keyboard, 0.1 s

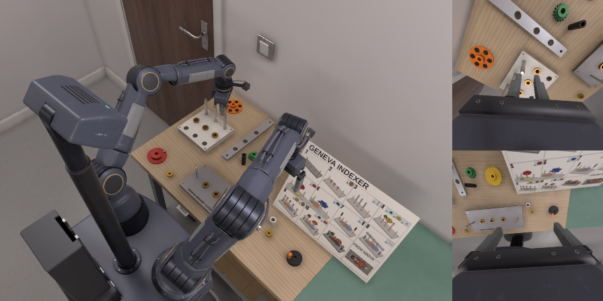R 175 981 664, 0 100 0, 69 0 -72, 110. L -5 1135 1094, 0 100 0, -28 0 -96, 26. Base. Camera 1292, 0 79 61, 100 0 0

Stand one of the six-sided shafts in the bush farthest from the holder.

L> d1 w1
